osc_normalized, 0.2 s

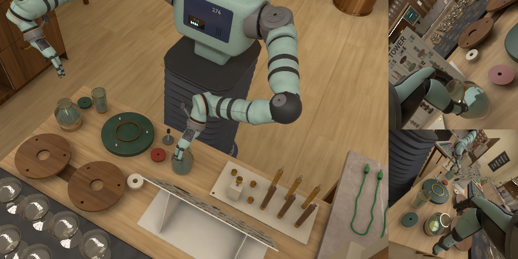R 431 -426 235, 1 0 -100, 21 98 1, 81, tips 13 -10 103, 18 89 104, 3 90 105. L 407 126 104, 0 0 -100, -100 -4 0, 48, tips 13 -8 105, 18 -69 105, 3 -69 106. Base. Camera 1004 438 1115, -56 -26 -79, -51 85 8

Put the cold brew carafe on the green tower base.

[0.000, 0.000, 0.000, 0.000, 0.000, 0.000, -1.00, 0.000, 0.000, 0.000, 0.000, 0.000, 0.000, 0.000, 0.000, 0.000, -0.006, -0.162, 0.196, -0.002, -0.001, -0.087, 0.16, 0.000, 0.000, 0.000, 0.000, 0.000, 0.000, 0.000, 0.000, 0.000, 0.000, 0.000, 0.000]
